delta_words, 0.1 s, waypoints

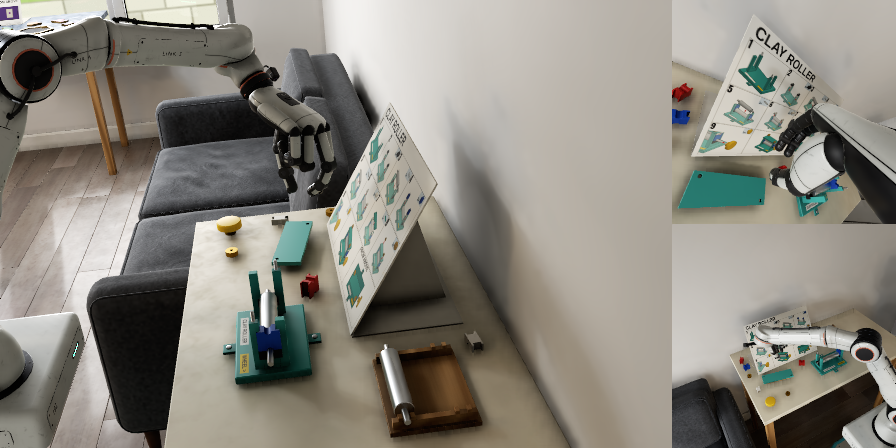R -105 571 1312, -4 98 -20, 88 -6 -47, 31, tips 21 40 177, 33 92 178, 9 92 178, -14 57 94, -31 56 85. Base. Camera 730, -3 45 89, 100 8 0

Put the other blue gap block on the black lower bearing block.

R right 10 down 4 away 55 ccw 9 tipleft 1 open 1t500499500m500499500r500500500l500500500 B500499500
